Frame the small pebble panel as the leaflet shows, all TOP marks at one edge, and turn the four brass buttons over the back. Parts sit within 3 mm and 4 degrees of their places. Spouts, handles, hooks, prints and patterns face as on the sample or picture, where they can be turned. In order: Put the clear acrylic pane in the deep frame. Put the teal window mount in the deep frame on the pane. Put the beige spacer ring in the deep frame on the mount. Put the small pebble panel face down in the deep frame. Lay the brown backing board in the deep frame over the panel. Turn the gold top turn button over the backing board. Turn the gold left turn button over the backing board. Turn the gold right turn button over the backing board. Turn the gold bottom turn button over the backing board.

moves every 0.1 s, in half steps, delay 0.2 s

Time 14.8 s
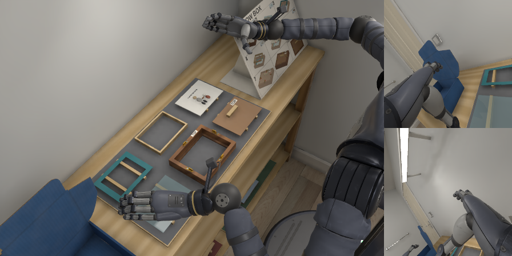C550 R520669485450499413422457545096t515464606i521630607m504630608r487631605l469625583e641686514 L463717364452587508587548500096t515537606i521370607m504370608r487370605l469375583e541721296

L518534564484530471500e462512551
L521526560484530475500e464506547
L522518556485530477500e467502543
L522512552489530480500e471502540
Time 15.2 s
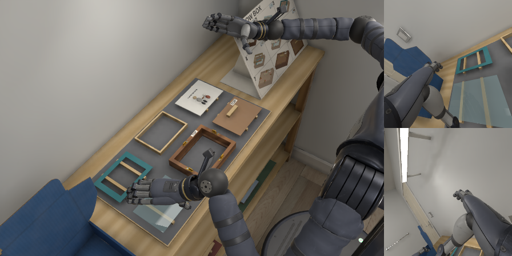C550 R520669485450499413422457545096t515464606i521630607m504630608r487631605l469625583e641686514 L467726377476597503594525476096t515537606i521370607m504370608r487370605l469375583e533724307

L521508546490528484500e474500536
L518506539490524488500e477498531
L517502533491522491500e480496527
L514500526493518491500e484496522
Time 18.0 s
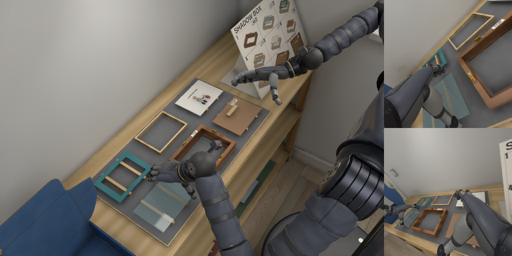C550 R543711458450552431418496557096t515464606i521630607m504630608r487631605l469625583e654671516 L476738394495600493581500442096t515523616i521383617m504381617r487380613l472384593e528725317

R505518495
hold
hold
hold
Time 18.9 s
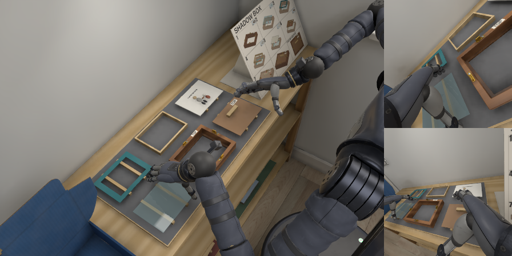C550 R544718456452557433419500558096t515464606i521630607m504630608r487631605l469625583e653672516 L476740394495600493581500442096t515526615i521381616m504380617r487380613l472384593e529726317

L485510504500490500500
L485504504500490500500
L496500499500492500500
L507500495
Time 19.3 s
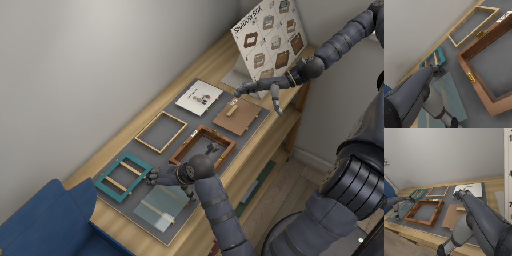C550 R544718456452557433419500558096t515464606i521630607m504630608r487631605l469625583e653672516 L474743394495600493584500446096t515526615i521381616m504380617r487380613l472384593e529727319

hold
hold
hold
R500500500500500498500 Lt500498502i500505503m500504503r500504503l500504504
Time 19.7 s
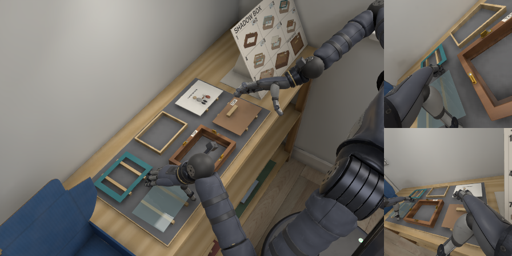C550 R544718456452557433419500558096t515464606i521630607m504630608r487631605l469625583e653672516 L474743394496600492586500449096t515526615i521381616m504380617r487380613l472384593e529727319

Lt500495503m500505504r500505504l500505504
Li500505504m500505504r500505504
Lt500496502m500504502r500504502
Li500502501
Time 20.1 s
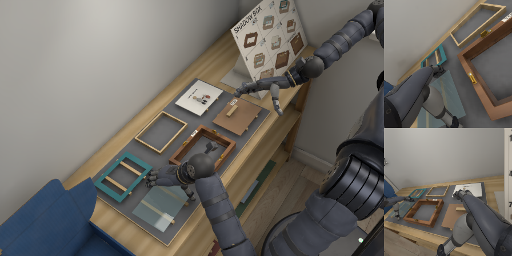C550 R544718456452557433419500558096t515464606i521630607m504630608r487631605l469625583e652672516 L474743394496600492586500449096t515522617i521386619m504384621r488384617l472389597e529727319

Lt500498501
Lt500499500i500505502m500501500r500507504l500507505
Lt500495502i500507503m500502501
hold
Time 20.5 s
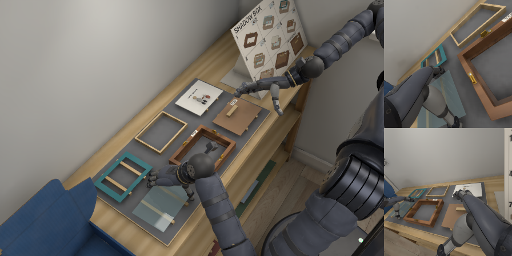C550 R544718456452557433419500558096t515464606i521630607m504630608r487631605l469625583e652672516 L474743394496600492586500449096t515520618i521387620m504387621r488387618l472390598e529727319

Lt500494502m500503501r500501500
Lt500495502m500502501r500502500l500501501
Lt500497501i500504502
Lt499499500i500504502m500500501r500501500
Lt499498500m500501500
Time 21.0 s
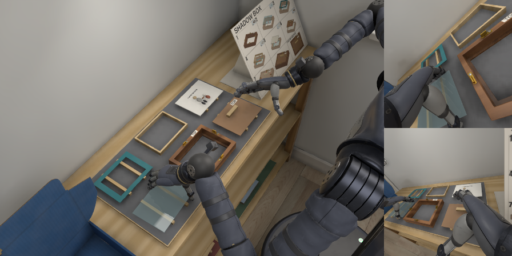C550 R544718456452557433419500558096t515464606i521630607m504630608r487631605l469625583e652672516 L474742394495600493586500448096t515520619i521388621m504389622r487389620l472396603e529727319

L500494498507500495500t499494502i500506502
L498488498516500490500t499493502r501500500
L497480495523500485500t499493502i500507503m500503501l500501501
L495474493527500482500i500508503r500501500
L493470491529500480500
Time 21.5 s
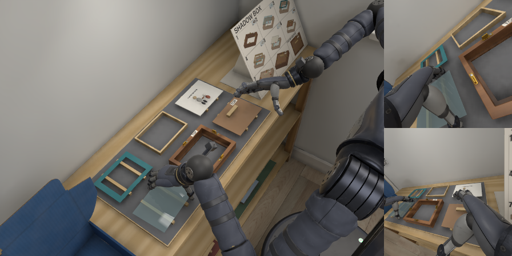C550 R544718456452557433419500558096t515464606i521630607m504630608r487631605l469625583e652672516 L474741394500600500586500448096t515518619i521388621m504389622r488388619l472396603e530727317

L494468489529500480500
L490466484529500480500
L488464484529500480500
L489466482529500480500
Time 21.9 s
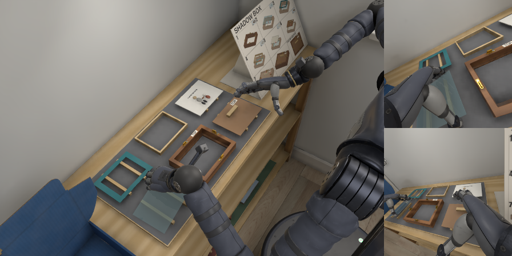C550 R544718456452557433419500558096t515464606i521630607m504630608r487631605l469625583e652672516 L473734393515596522585499448096t515518619i521388621m504389623r488388619l472398603e531727315

L487466480529500480500
L485468477529500480500
L486464475527500482500
L487452478525500486500
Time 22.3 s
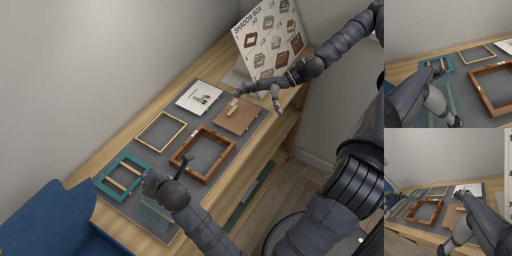C550 R544718456452557433419500558096t515464606i521630607m504630608r487631605l469625583e652672516 L472727390527587540585498448096t515518619i521388621m504389623r487388619l472398603e532727315

L489436482522500487500
L495424491520500487500
L505422505520500487500
L527442535515502492500e489504529
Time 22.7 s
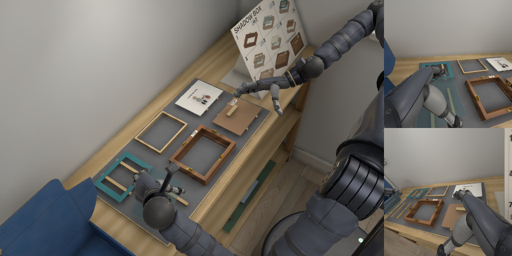C550 R544718456452557433419500558096t515464606i521630607m504630608r487631605l469625583e652672516 L469714386538573557585498447096t515518619i521388621m504389623r487388619l472398603e528725316

L547466562510502498500
L559484576506502501500
L564492581504502503500
L564496581503504505500
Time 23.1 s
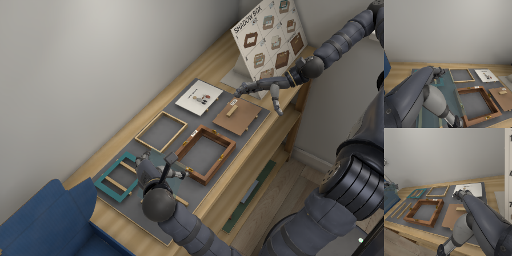C550 R544718455452557433419500558096t515464606i521630607m504630608r487631605l469625583e652672516 L474703393542565564584499446096t515518619i521388621m504389623r487388619l472398603e527726320

L562498581503504505500
L561498578503502505500e513520547
L559498576503502505500t498496501i500508503m500504501r501501500
L549504564
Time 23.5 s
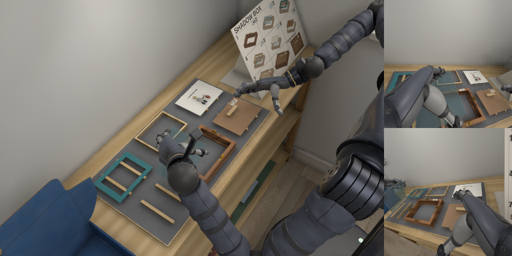C550 R544718456452557433419500558096t515464606i521630607m504630608r487631605l469625583e652672516 L488702410541564564583503444096t515518619i521388621m504389623r487388619l472398603e530730328

L539512551
L527516535502500500500
L517514521
L509508509
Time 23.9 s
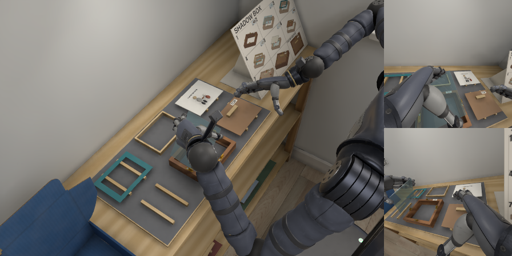C550 R544718456452557433419500558096t515464606i521630607m504630608r487631605l469625583e652672516 L499703425541564565582505444096t514518619i521388621m504390623r488388618l472398603e533734336

Lt500495501m500503501r500501500
hold
hold
L498512500502500500500
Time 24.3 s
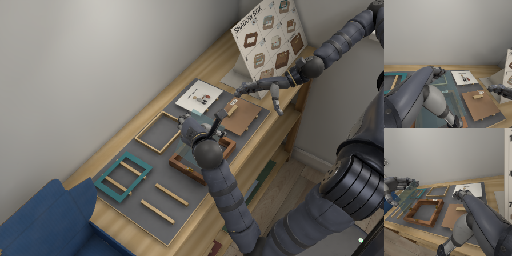C550 R544718456452557433419500558096t515464606i521630607m504630608r487631605l469625583e652672516 L501705428540564565582506444096t514518619i521388621m504390623r488388618l472398603e535735337

L498524500504500499500
L502526498502500498500
L504520501498500502500
L506514501495500503500
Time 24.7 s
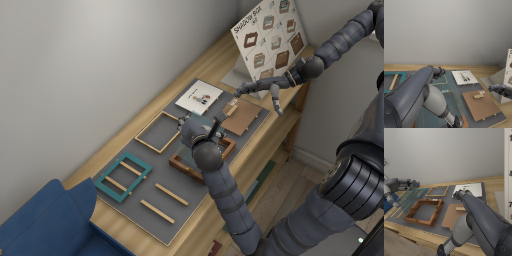C550 R544718456452557433419500558096t515464606i521630607m504630608r487631605l469625583e652672516 L501708428541562566582506444096t515518619i521388621m504390623r488388618l472398603e538737336

L506512503493500503500
L503512507490500500500
L496514510486498498500
L494518511486498496500
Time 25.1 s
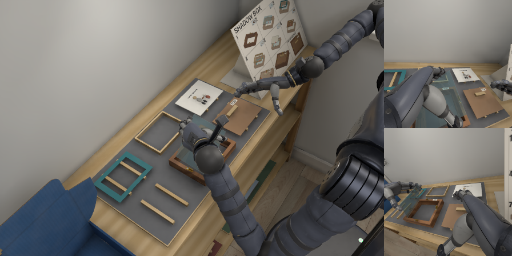C550 R544718456452557433419500558096t515464606i521630607m504630608r487631605l469625583e652672516 L502712428540566564582505443096t515518619i521388621m504390623r488388618l472398603e538736336

L495522509486500498500
L499526508490500500500t501496502i499507503r499501501
L503530507489500504500
L508532511484500510500
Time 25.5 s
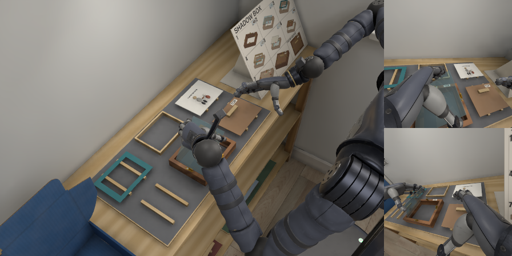C550 R544718456452557433419500558096t515464606i521630607m504630608r487631605l469625583e652672516 L501716430541571557583498444096t515518619i521388621m504390623r488388618l472398603e535735337

L512532516477500517500t500496501r500502501
L515530521473500520500
L515530521472500522500
L513532518473500520500
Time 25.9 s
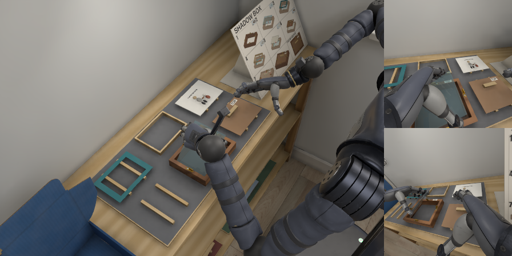C550 R544718456452557433419500558096t515464606i521630607m504630608r487631605l469625583e652672516 L503724432534582547583498444096t516518620i521388621m504390623r487388619l472398603e534734340

L512532514473500518500
L508524511477500517500
L505518507484500512500t498496501r500503501
L502510502
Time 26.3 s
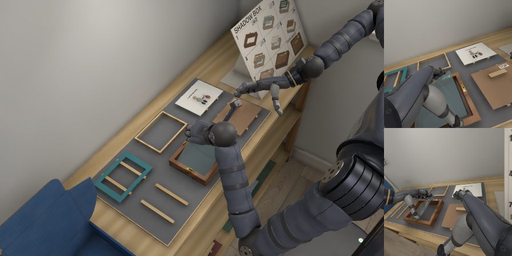C550 R544718456452557433419500558096t515464606i521630607m504630608r487631605l469625583e652672516 L505731435521593529583499444096t516519619i521388621m504390623r487388619l472398603e531733344

L500504500498500502500
hold
L500500500
Lt499497501i500505502m500502501r500501500
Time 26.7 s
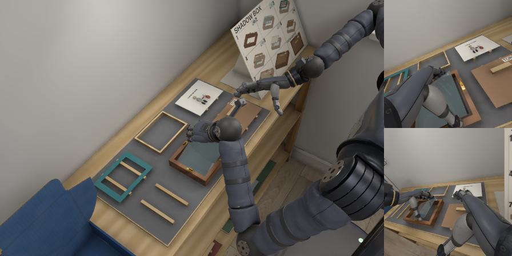C550 R544718456452557433419500558096t515464606i521630607m504630608r487631605l469625583e652672516 L505733436517596524583500444096t515519619i521388622m504390623r487389619l472398603e531733345

Lt500499500i500502500m500501500
L500498500t500501499i500499499m500499499r500499500l500499499
L500496500t500502499i500498499m500498499r500498499l500498498
L500494500t499503499i500496498m500496498r500496498l500496497
L500484500t504505497i500496497m500495497r500495497l500495497
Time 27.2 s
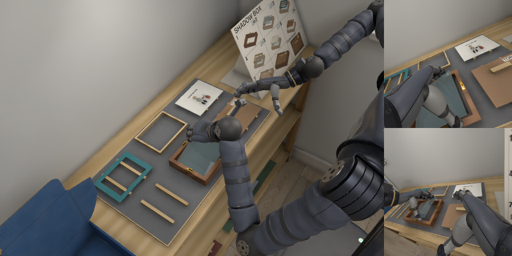C550 R544718456452557433419500558096t515464606i521630607m504630608r487631605l469625583e652672516 L505733436517596524583499444096t515520618i521387621m504389623r487388619l472398603e530733345

L496474499t502506496i500493494m500492494r500493495l500489492
L477470494498500502500t499503498i500495496m500494496l500490493
L454474487493500505500t497501499l500492494
L428486481489500508500
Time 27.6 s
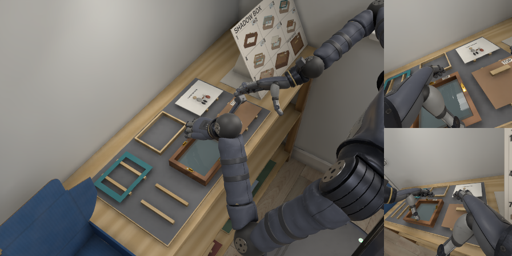C550 R544718456452557433419500558096t515464606i521630607m504630608r487631605l469625583e652672516 L503728436516596523583499444096t517526615i521380616m504381618r487381614l472387595e528731347

L412498478487502508500i500501501
L405502475486502510500
L403502475486502510500i500501500
L403504475486502510500
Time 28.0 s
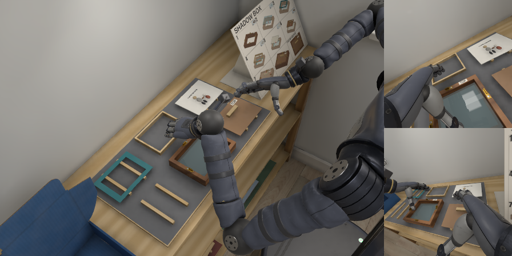C550 R544718456452557433419500558096t515464606i521630607m504630608r487631605l469625583e652672516 L485727431511598514582499443096t515526615i521380616m504380617r487380613l472383593e519724346

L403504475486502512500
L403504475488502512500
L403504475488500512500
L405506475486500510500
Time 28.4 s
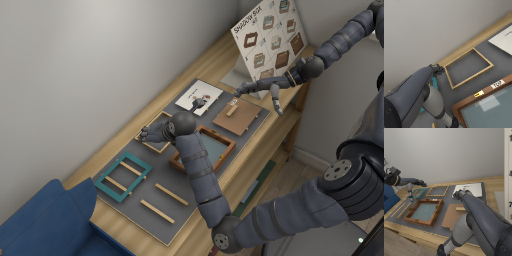C550 R544718456452557433419500558096t515464606i521630607m504630608r487631605l469625583e652672516 L466727426504600505581499442096t515526615i521381616m504380617r487379613l472383593e514719345

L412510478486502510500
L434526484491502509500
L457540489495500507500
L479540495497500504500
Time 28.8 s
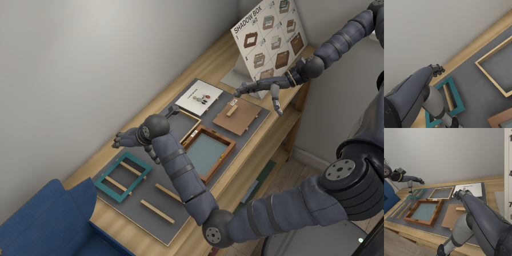C550 R544718456452557433419500558096t515464606i521630607m504630608r487631605l469625583e652672516 L445731420497600494581499441096t515526615i521381615m504380617r487379613l472383593e508711346

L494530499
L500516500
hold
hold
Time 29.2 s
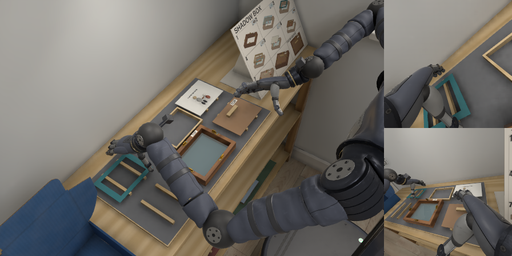C550 R544718456452557433419500558096t515464606i521630607m504630608r487631605l469625583e652672516 L442737419495600493581500441096t515526615i521381615m504380617r487379613l472383593e509713346

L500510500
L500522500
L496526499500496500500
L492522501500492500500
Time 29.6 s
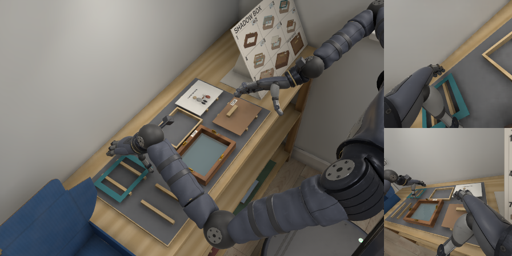C550 R544718456452557433419500558096t515464606i521630607m504630608r487631605l469625583e652672516 L442740419495600493581500441096t515526615i521381615m504380617r487379613l472383593e509713346

L487512504500490500500
L487504504500490500500
L496500499
L505500495
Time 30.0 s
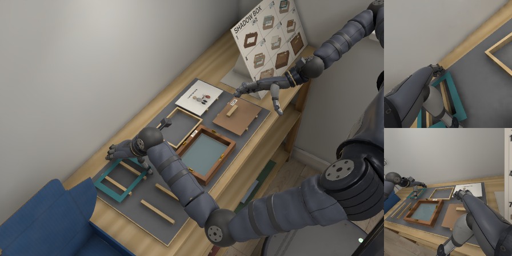C550 R544718456452557433419500558096t515464606i521630607m504630608r487631605l469625583e652672516 L439743420496600493585500447096t515526615i521381615m504380617r487379613l472383593e510714348

L507500495
hold
hold
hold
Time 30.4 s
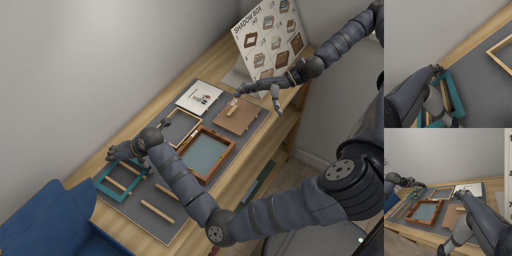C550 R544718456452557433419500558096t515464606i521630607m504630608r487631605l469625583e652672516 L440743419496600493585500447096t515526615i521381615m504380617r487379613l472383593e510714347

Lt500495503i500504503m500506504r500505503l500505504
L500498498
Li500504503r500505503l500505504
Lt500498501i500504502r500503502
Lt500498501i500503502r500502502
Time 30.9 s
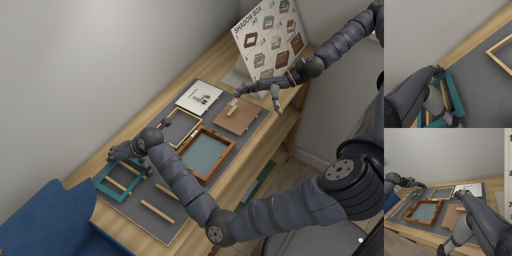C550 R544718456452557433419500558096t515464606i521630607m504630608r487631605l469625583e652672516 L440743419496600493585500447096t515522618i521384618m504386621r487384616l472388597e510714347

Li501500500
Lt500498501i500501501m500502501
Lt500495502i500504502m500503501
Li500505502
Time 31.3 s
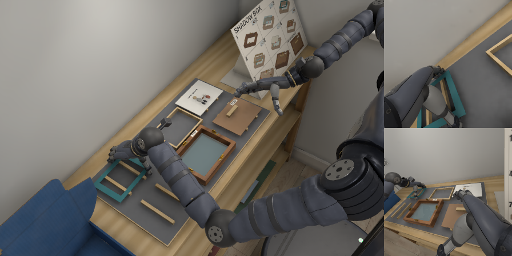C550 R544718456452557433419500558096t515464606i521630607m504630608r487631605l469625583e652672516 L440743419496600493585500447096t515520619i521386619m504386621r487386618l472389598e510714347

Lm500504502r500508504l500507505
Lt501498500i500503501
L500502500t501499500i500501501r500504502
Lm500502501r500501500
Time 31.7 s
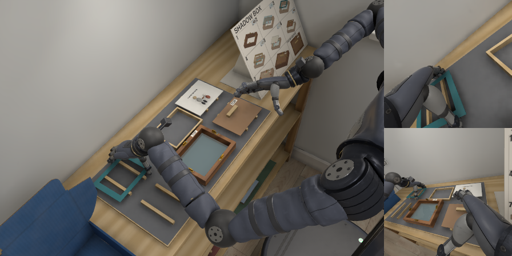C550 R544718456452557433419500558096t515464606i521630607m504630608r487631605l469625583e652672516 L440742419495600493585500447096t515520619i521388620m504388623r487389620l472394601e510714347

L500494500t498495502i500503502m500503501
L500480498505500497500t498494502
L500458498511500494500t498493502i500505502r501501500
L502438498516500490500i500506502m500503501
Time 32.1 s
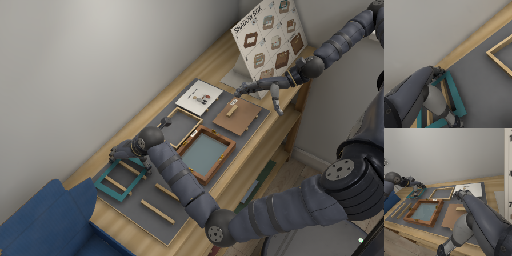C550 R544718456452557433419500558096t515464606i521630607m504630608r487631605l469625583e652672516 L440742419496600493585500447096t516518619i521387621m504389623r487388619l472396603e510714347

L514424500520500487500
L534422503525500484500t498495501
L557430509527502484500
L581446515529504484500
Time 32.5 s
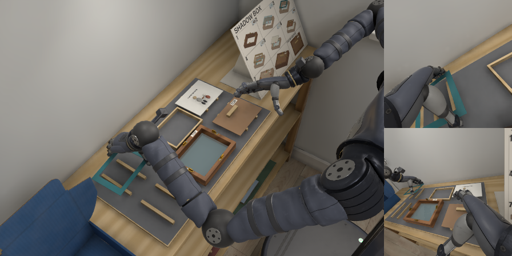C550 R544718456452557433419500558096t515464606i521630607m504630608r487631605l469625583e652672516 L444726420506599509585500447096t515517620i521387621m504389624r488387619l472396603e508711346

L595458517531504483500
L599464515531504483500
L601464514531504483500
L601466512531504481500
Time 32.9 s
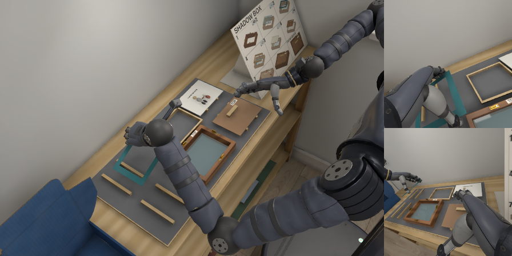C550 R544718456452557433419500558096t515464606i521630607m504630608r487631605l469625583e652672516 L464715423517594531584502445096t515517620i521387621m504389624r488387619l472396603e513718342

L601466512531504481500
L600468510533504483500
L592474506531504483500
L578482504527504482500
